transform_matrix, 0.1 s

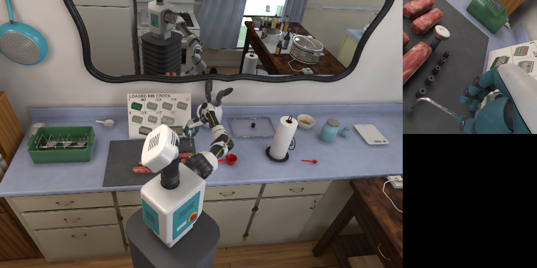R 416 -572 98, 11 13 -98, 63 75 17, 13, tips 15 32 125, 24 61 126, 7 61 126, -10 40 66, -22 39 60. Base. Camera -479 424 1312, 47 -58 -66, -73 -68 7
matrix: -0.765 0.634 0.111 0.416 0.644 0.754 0.133 -0.572 0.000 0.173 -0.985 0.098; gripper: 0.013; thumb: 0.015 0.032 0.125; index: 0.024 0.061 0.126; middle: 0.007 0.061 0.126; ring: -0.010 0.040 0.066; little: -0.022 0.039 0.060
base: 0.000 0.000 0.000

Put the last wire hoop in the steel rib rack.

matrix: -0.764 0.636 0.111 0.416 0.645 0.752 0.133 -0.572 0.001 0.174 -0.985 0.096; middle: 0.007 0.060 0.126; little: -0.021 0.039 0.059
